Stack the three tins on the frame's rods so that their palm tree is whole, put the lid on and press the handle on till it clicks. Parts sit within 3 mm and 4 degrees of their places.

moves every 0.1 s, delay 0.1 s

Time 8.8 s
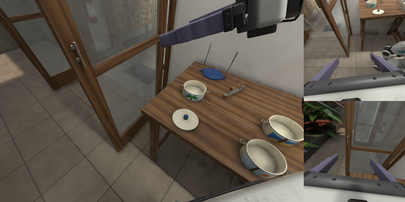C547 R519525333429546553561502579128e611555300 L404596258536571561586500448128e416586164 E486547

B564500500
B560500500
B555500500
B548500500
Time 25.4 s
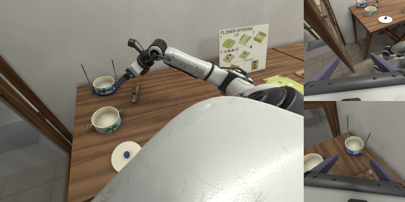C545 R467595387435570530542500591128e578565339 L408596194494571570600500509128e473587125 E450545

R528503490e533467490
R523502490500500500500e523492486
R523503492e516518480
R525503493500501500500
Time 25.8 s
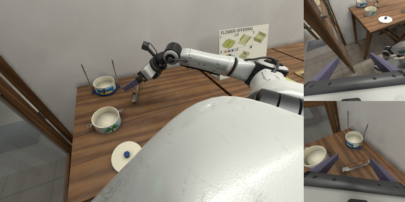C545 R480596382434569530542500591128e594558331 L408596194494571570600500509128e473587125 E450545

R532502490500502500500
R542504487501502500500
R548504484501502501500
R548504481500502501500
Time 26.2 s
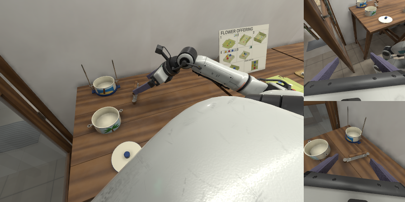C545 R493597378435568532544500590128e601569319 L408597194494571570600500509128e473587125 E450545

R545504478500502500500
R542504474500502500500
R540504470500502501500
R537504466
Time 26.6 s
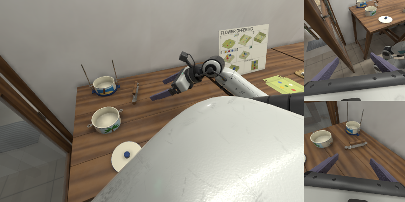C545 R514599368435567535547500588128e608578295 L408597194494571570600500509128e473587125 E450545

R535504463500501501500e497511436
R533504461500502501500e486516433
R532504460e477517434
R532504460500501501500e472510436
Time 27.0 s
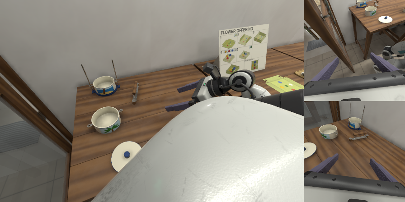C545 R532600351435566538550500586128e604585259 L408596194494571570600500509128e473587125 E450545

R532504461500501501500e467507440
R532505461500501501500e461507448
R529505462500501502500e463503455
R527504465e472494461
